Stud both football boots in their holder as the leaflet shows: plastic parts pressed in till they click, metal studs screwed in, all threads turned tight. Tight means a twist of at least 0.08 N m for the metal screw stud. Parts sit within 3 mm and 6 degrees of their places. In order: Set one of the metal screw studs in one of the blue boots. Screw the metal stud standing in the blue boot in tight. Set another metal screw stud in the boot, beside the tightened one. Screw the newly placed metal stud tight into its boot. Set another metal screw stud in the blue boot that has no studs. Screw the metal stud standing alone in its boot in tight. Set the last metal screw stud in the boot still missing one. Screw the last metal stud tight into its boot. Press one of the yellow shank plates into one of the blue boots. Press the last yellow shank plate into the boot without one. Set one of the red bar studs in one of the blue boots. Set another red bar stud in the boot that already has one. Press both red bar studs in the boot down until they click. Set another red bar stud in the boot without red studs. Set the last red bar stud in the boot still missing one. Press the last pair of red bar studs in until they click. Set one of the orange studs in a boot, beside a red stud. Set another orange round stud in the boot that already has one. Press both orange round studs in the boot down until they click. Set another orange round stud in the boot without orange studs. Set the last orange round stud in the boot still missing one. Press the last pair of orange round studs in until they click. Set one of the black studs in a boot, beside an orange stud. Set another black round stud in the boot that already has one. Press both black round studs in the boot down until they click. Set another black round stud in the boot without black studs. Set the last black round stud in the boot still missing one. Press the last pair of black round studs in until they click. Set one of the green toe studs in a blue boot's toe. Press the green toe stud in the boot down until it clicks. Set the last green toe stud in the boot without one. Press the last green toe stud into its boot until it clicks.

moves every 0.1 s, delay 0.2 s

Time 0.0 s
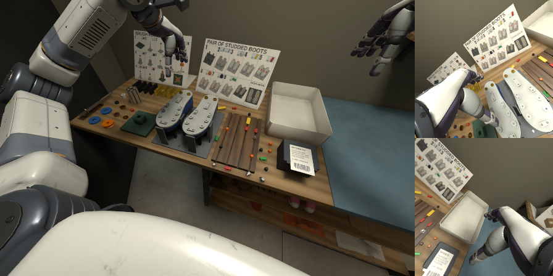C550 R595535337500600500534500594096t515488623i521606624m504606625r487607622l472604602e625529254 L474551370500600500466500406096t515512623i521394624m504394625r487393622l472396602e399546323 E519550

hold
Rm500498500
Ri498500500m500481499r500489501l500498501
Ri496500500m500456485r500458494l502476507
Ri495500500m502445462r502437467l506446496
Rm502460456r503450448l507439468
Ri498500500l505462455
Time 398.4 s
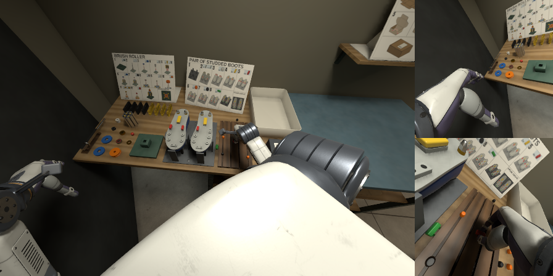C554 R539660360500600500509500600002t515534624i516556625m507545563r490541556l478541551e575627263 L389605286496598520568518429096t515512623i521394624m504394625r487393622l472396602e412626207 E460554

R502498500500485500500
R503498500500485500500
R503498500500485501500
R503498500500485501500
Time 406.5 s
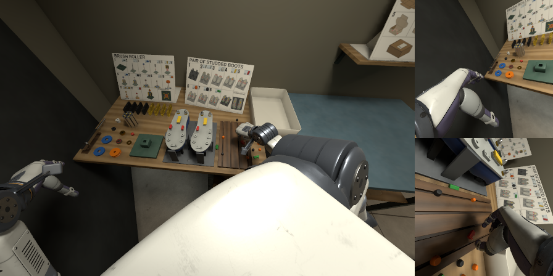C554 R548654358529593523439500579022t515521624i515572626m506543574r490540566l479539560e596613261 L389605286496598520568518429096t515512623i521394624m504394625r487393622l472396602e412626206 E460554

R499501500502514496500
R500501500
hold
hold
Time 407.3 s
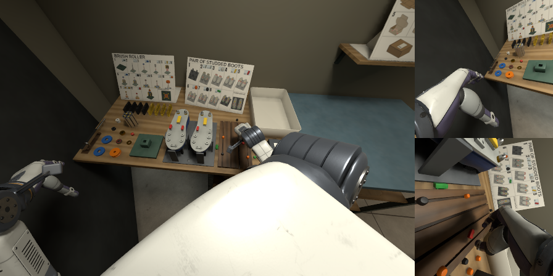C554 R548654358540590518459500591022t515521624i515572626m506543574r490540566l479539560e580624258 L389605286496598520568518429096t515512623i521394624m504394625r487393622l472396602e412626206 E460554

R499505497507495486500
R499506497508495485500
R498508498508494485500
R498511498507495486500
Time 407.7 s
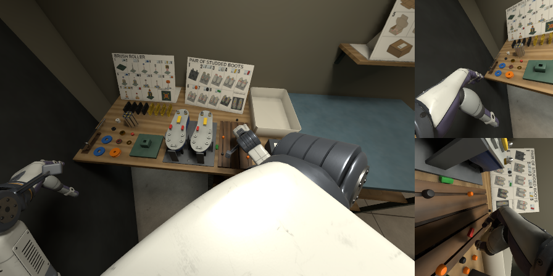C554 R548655358551582526455500589022t515521624i515572626m506543574r490540566l479539560e580624256 L389605286496598520568518429096t515512623i521394624m504394625r487393622l472396602e412626206 E460554

R499514499505496491500
R500517499502498496500
R500516499
R500512500500500500500
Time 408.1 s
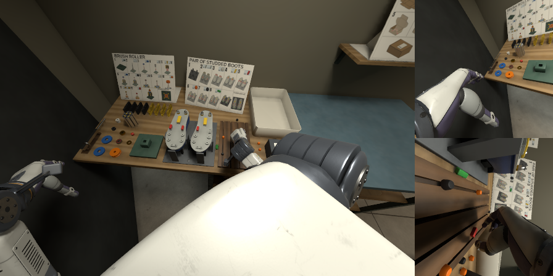C554 R548659357561571535450500586022t515521624i515572626m506543574r490540566l479539560e578624252 L389605286496598520568518429096t515512623i521394624m504394625r487393622l472396602e412626206 E460554

R500506500
R500503500
hold
hold
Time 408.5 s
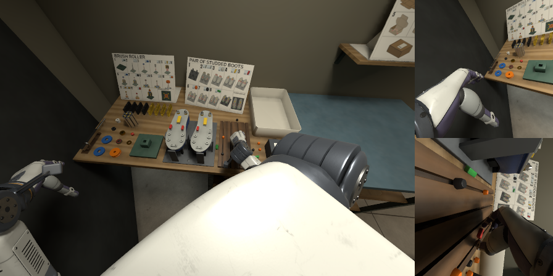C554 R548663357561571536450500586022t515521624i515572626m506543574r490540566l479539560e576625251 L389605286496598520568518429096t515512623i521394624m504394625r487393622l472396602e412626206 E460554

hold
Rt500505500i500494500
hold
Rt500505500i500494500
Rt500504500i500494500
Rt500504500i500494500
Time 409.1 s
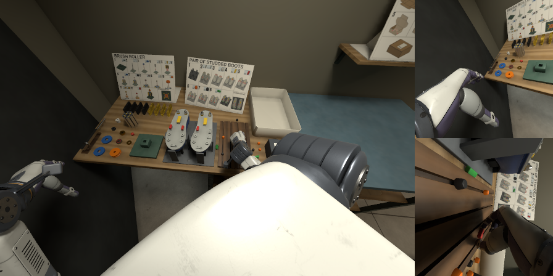C554 R548663357561571535450500586016t515525624i515568626m506543574r490540566l479539560e576625251 L389605286496598520568518429096t515512623i521394624m504394625r487393622l472396602e412626206 E460554

Rt500501500i500497499
Rt500506499i501493498m500500499r500500499l500500499
Rt501512497i502488496m500500497r500500497l500500497
Rt501516495i502486495l501500497
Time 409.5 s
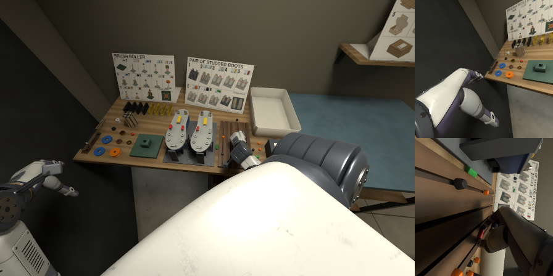C554 R548663357561571535450500586013t515526625i515565626m506544574r490540566l479539560e576625251 L389605286496598520568518429096t515512623i521394624m504394625r487393622l472396602e412626206 E460554

Rm500500497r500500497
Rt501516496i502485496m500500497r500500497l501501497
Rm500500497
Rm500500497r500500497l500500498
